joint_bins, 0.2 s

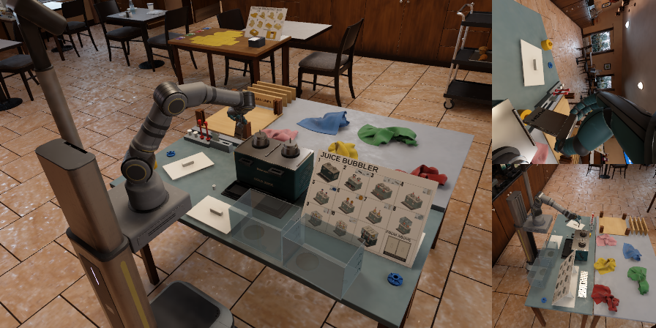R joints 48 28 31 92 -135 -59 36, 550 -50 298, 56 8 -83, 0 100 10, 46, tips 13 9 105, 17 67 105, 3 67 105. Torso joints 575. Base. Camera -513 -961 1005, 64 54 -55, 61 -79 -7

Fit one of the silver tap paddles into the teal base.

138 133 119 127 126 113 120 99 128 128 128 128 128 128 128 128 128 128 128 128 128
